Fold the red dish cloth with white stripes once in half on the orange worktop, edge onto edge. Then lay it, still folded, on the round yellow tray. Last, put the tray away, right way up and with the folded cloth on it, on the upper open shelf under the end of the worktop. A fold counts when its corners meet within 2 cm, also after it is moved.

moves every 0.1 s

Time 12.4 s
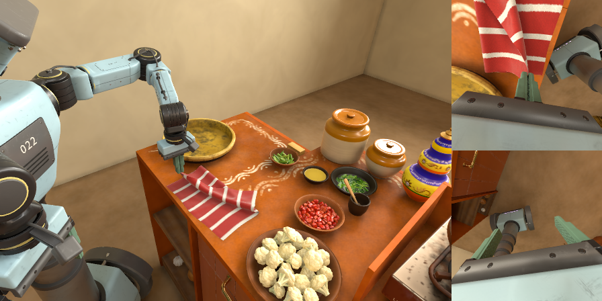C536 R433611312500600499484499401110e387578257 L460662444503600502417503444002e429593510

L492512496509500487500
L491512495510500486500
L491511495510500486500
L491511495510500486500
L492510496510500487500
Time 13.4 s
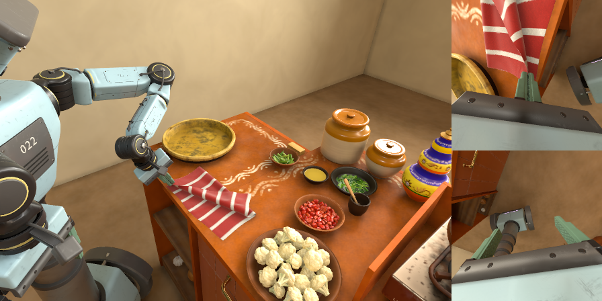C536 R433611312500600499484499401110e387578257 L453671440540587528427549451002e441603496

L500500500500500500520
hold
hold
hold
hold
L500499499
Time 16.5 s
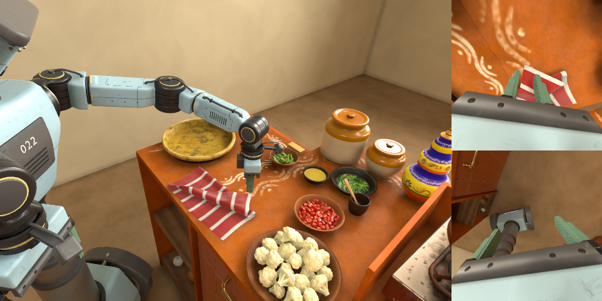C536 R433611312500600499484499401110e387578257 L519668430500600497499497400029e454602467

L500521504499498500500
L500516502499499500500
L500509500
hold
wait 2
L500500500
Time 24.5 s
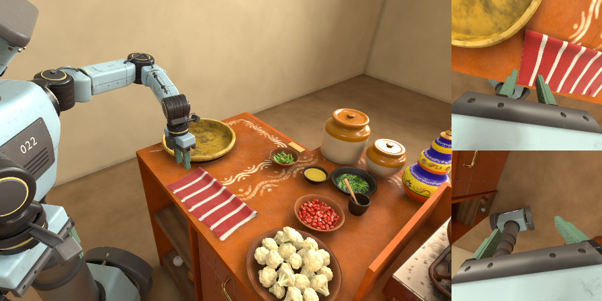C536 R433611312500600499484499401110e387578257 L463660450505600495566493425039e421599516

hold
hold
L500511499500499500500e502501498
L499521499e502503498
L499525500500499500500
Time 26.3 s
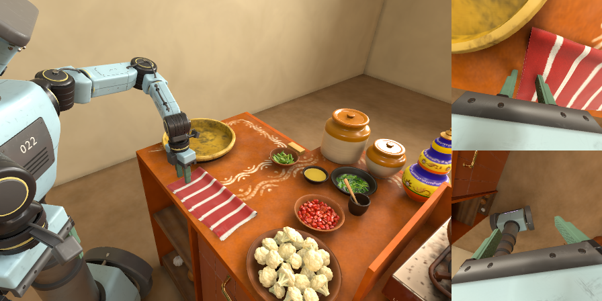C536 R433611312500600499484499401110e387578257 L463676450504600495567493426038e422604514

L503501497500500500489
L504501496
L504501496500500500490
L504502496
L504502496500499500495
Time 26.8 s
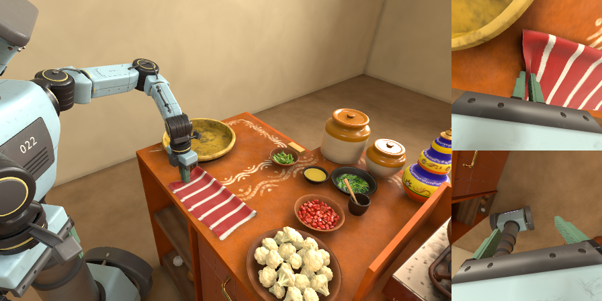C536 R433611312500600499484499401110e387578257 L465676448505600496567494426009e424604513

L504502496
L503503496
L502503498
hold
hold
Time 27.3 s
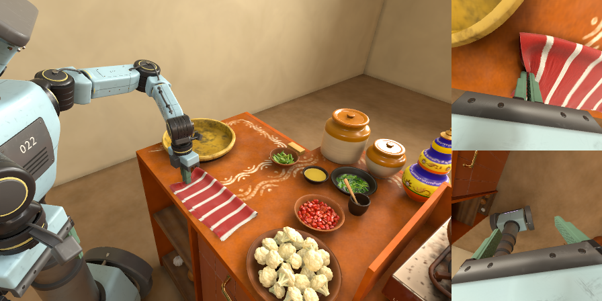C536 R433611312500600499484499401110e387578257 L466676446505600495568493427004e425605511

L501492501
L501482502499501501500
L503475505499502501500
L503472510500503501500
L506471518501506501500
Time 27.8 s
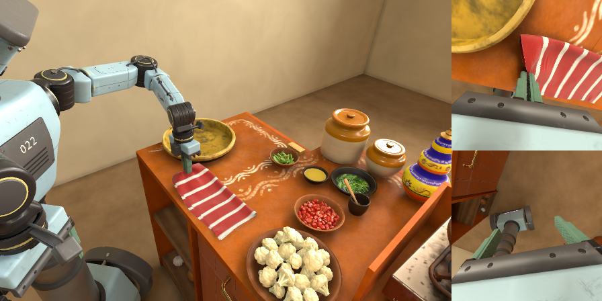C536 R433611312500600499484499401110e387578257 L467664449504600495565494424004e424601514

L508473526502509501500
L510474531502511501500
L511476534502512501500
L510479535502513501500
L508481537502514501500
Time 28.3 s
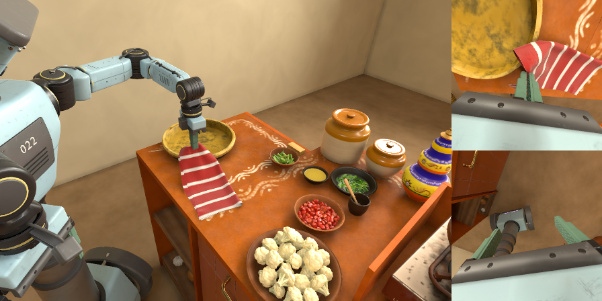C536 R433611312500600499484499401110e387578257 L472651467501600498546497411004e417595519

L506485539502514501500
L504490541502514501500
L501495541501514501500
L499500542500514500500
L497503541500513500500
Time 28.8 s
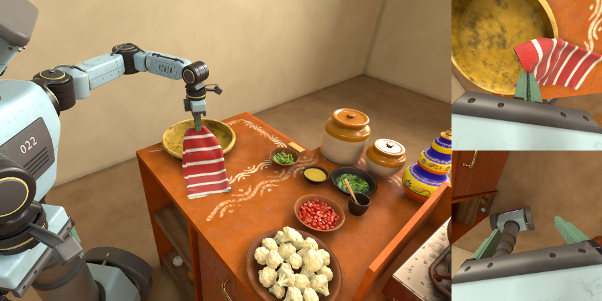C536 R433611312500600499484499401110e387578257 L473648490499600499522499402004e407593523

L497505540499511499500
L498507538497509499500
L497508536496507499500
L497509533495505499500
L497511532493503499500
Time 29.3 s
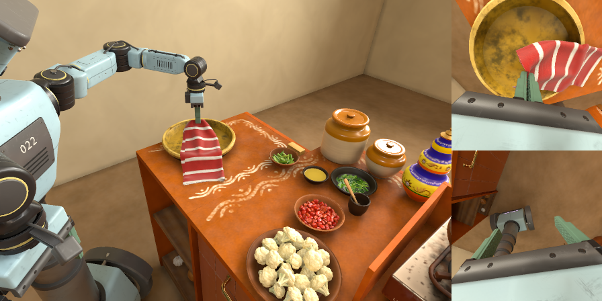C536 R433611312500600499484499401110e387578257 L472652510500600491508491401004e398592527

L498512530492501499500
L498512528492500499500
L498511526491500499500
L498512524490500499500
L498512522489500499500
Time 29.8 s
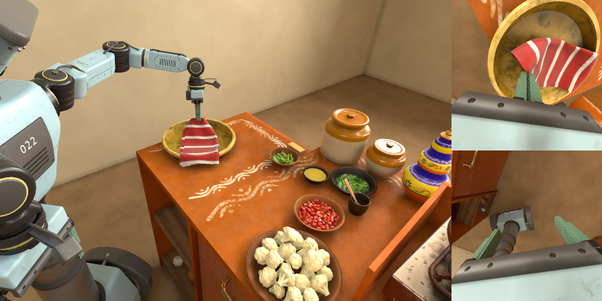C536 R433611312500600499484499401110e387578257 L471659525502596473507473404004e397592527

L499512520488500499500
L499511517489500499500
L499509514491500499500
L499505508494500500500
L499502502498500500500
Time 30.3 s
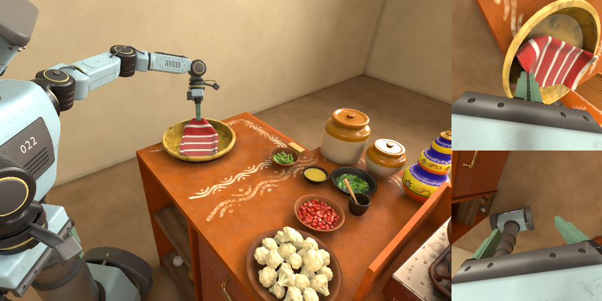C536 R433611312500600499484499401110e387578257 L470663532503590457507457410004e402595525

hold
L500500500
L500500500500500500520
hold
L500499500
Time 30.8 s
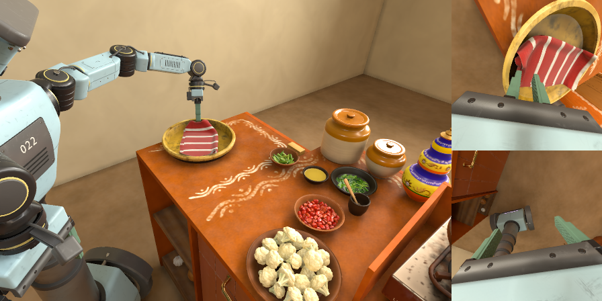C536 R433611312500600499484499401110e387578257 L470663532503591458507458410024e402595525

hold
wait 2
L500499501
L500494503
L500488506
L499484508
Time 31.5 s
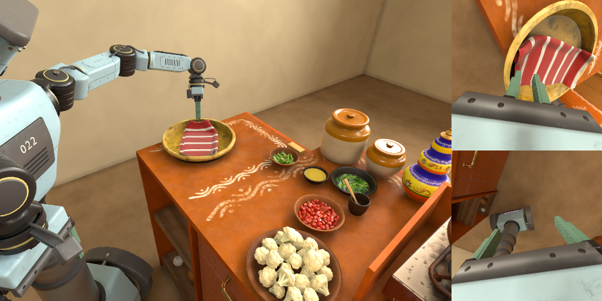C536 R433611312500600499484499401110e387578257 L470660533503591458507458410024e402595525

L500483508
L500488505
L500495502
hold
hold
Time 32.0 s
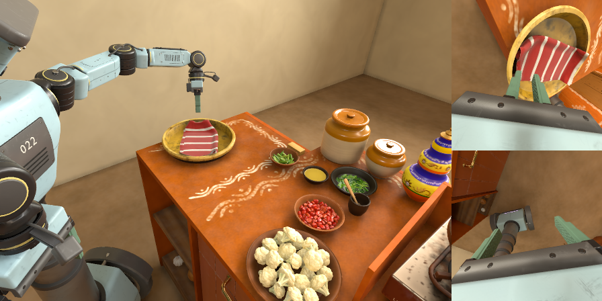C536 R433611312500600499484499401110e387578257 L470655536503591458507458410024e402594525

hold
R500498500 L500498499
R500492500e500492500 L500492500e501492500
R500484500e500483500 L500484500e501483500
R500477500e500478500 L500478500e500478500
R500474500e501477501 L499474500e500478500
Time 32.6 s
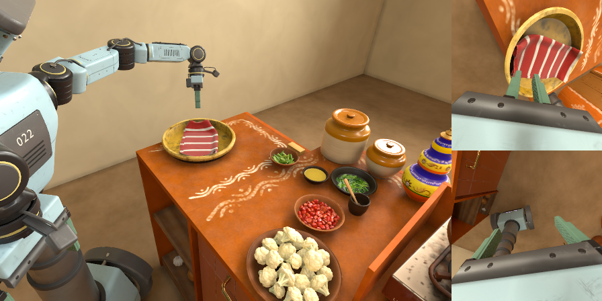C536 R433604312500600499484499401110e387572257 L470649536503591458507458410024e402588525

R500475500e501478501 L499475500e500479500
R500478500e500479500 L500478500e500479500
R500480500e500479500 L500480500e501479500
R500479500e500478500 L500479500e501479500
R500480500e500478500 L500479500e501479500
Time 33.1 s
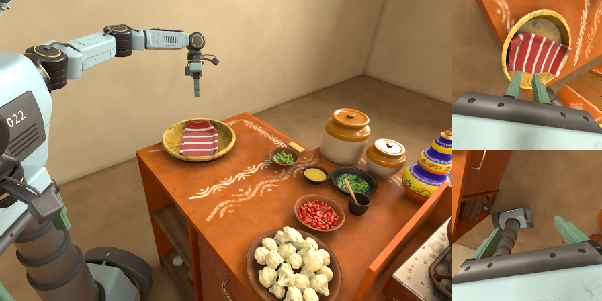C536 R433591312500600499484499401110e388560257 L470636536503591458507458410024e402576526

R500484500e499480499 L500483500e502479499
R500491500e499487499 L500491500e502486500
R500497500 Le500494501
hold
hold
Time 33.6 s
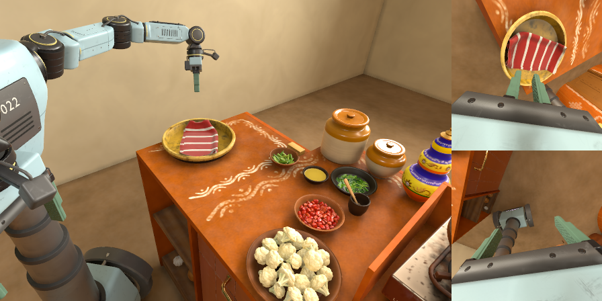C536 R433587312500600499484499401110e387554257 L470631536503591458507458410024e402570525

hold
hold
L496503497501505498500
L491508493503512495505
L486513490506518491500
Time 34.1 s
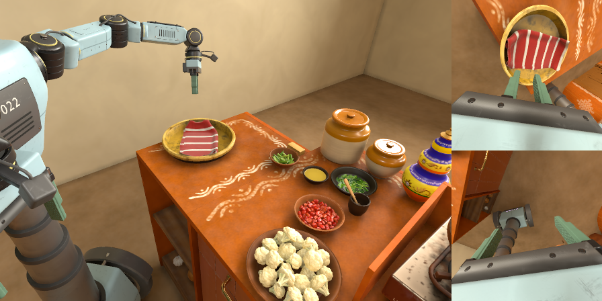C536 R433587312500600499484499401110e387554257 L467634534503592460494461408029e399569526

L483516487508523488504
L480517485508526486500
L479518485508527486500
L480517485509527487500
L480517484510528488503
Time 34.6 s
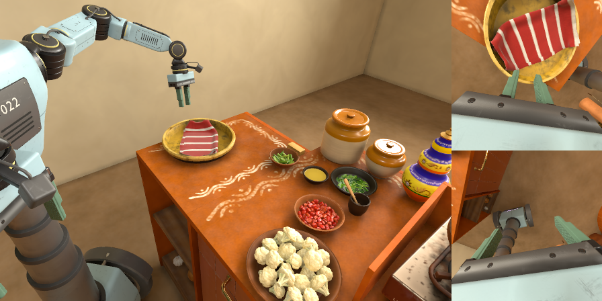C536 R433587312500600499484499401110e387554257 L458643526510596472447481418032e384563529

L480516484510528488500
L479515484510528489500e478492500
L479513484510528490500e481493499
L480512485511528491500e483493499
L480512485512528491500
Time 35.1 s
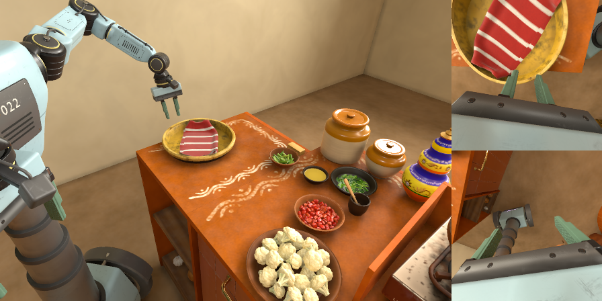C536 R433587312500600499484499401110e387554257 L446651518518597484410509457035e373558529

L481511484512527491500
L480511485512526492500
L481510486511525493500
L486508488509521495500
L490505492507515496500
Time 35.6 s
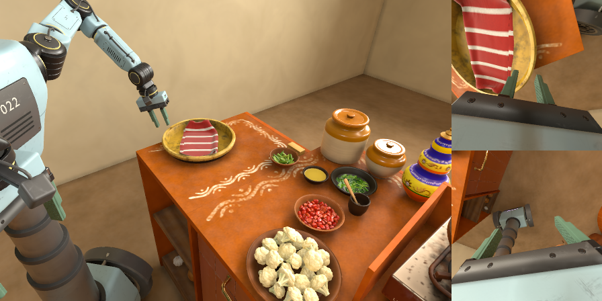C536 R433587312500600499484499401110e387554257 L436657509528596495405528510035e368553528

L495503496503507498500
hold
L500500500500500500500
hold
hold
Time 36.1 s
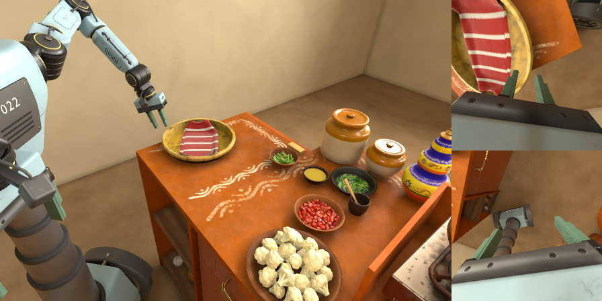C536 R433587312500600499484499401110e387554257 L435657508529596495405529514035e367553528

L509498495501504501500
L519495488502509503500
L530492482504514505500e523517504
L538490476505517505496e533522503
L543490473505520506500
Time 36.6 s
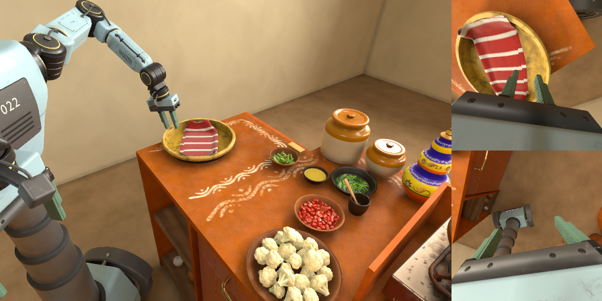C536 R433587312500600499484499401110e387554257 L449653499521598496410521537031e378559529

L543492473505521506500
L544495473504521506500
L543498473504520506500
L542501473503519506500
L540504475503519505500
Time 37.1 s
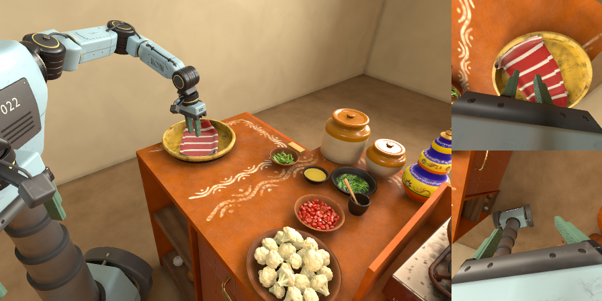C536 R433587312500600499484499401110e387554257 L473652484508600497429507570031e405574524

L539506476502519505500
L536507477502517505500e544515473
L529506482502514504500
L521504487501510502500
L511502494501505501500
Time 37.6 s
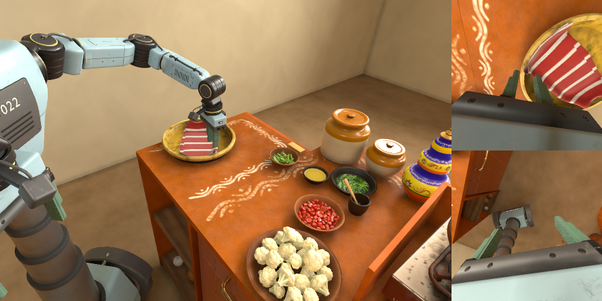C536 R433587312500600499484499401110e387554257 L489654474500600500450500587031e425582512

hold
L500500500
hold
L500501500
L500506501
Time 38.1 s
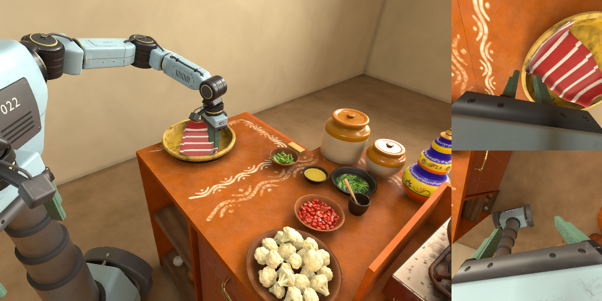C536 R433587312500600499484499401110e387554257 L489655474500600500450500587031e426582511

L500512501
L500517501
L501518500
L501517500
L500513500
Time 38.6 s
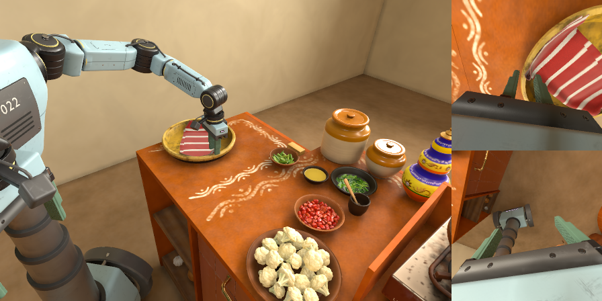C536 R433587312500600499484499401110e387554257 L490663475500600500450500587031e427585509

L499508500
hold
hold
hold
L501499500499500500469
hold
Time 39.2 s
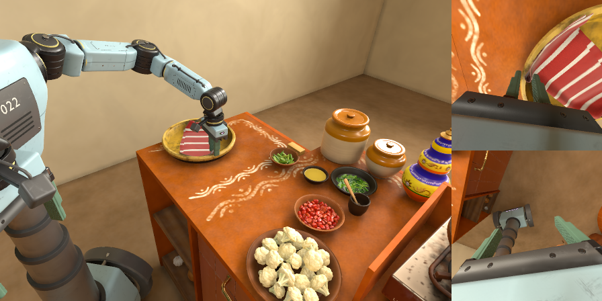C536 R433587312500600499484499401110e387554257 L489665475500600500450500587024e427586509

L500500501
hold
L500500499
hold
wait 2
L503495496503500501500
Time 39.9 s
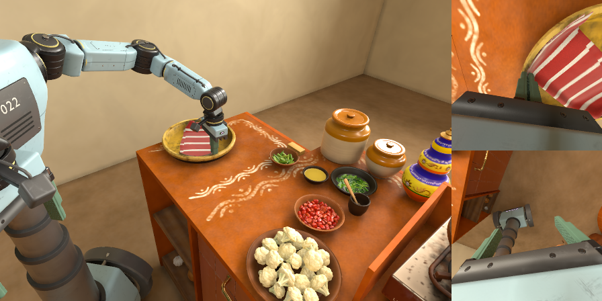C536 R433587312500600499484499401110e387554257 L489664475499600500450500587002e427586509

L505491491507501503500
L507491487509501505500
L507494487511500506500
L507497487512500506500
L507499487511500506500
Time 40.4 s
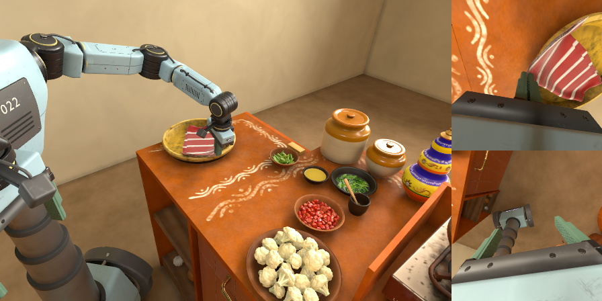C536 R433587312500600499484499401110e387554257 L493661468490598519452479585002e437587499

L507500487511500506500
L507500488510500506500
L504500493506500504500
L502500498502500501500
hold
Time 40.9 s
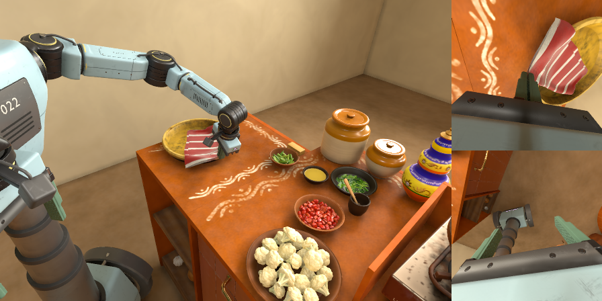C536 R433587312500600499484499401110e387554257 L496661464484594530454466582002e444588487

hold
hold
hold
hold
hold
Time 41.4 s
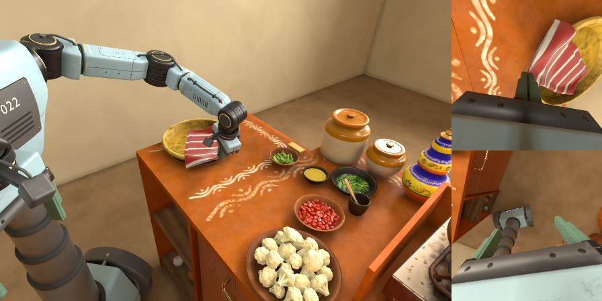C536 R433587312500600499484499401110e387554257 L496661464484594530454466582002e444588487

hold
hold
L496501505502500501500
L493502510504500502500
L493502512504500503500
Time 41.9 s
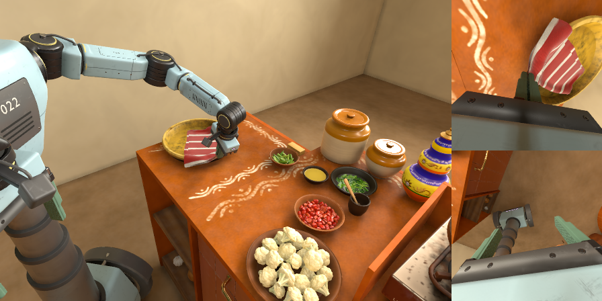C536 R433587312500600499484499401110e387554257 L494661467482593533454462581002e444589488

L494502511503499503500
L496501507
L499500502501500500500
hold
L500500499
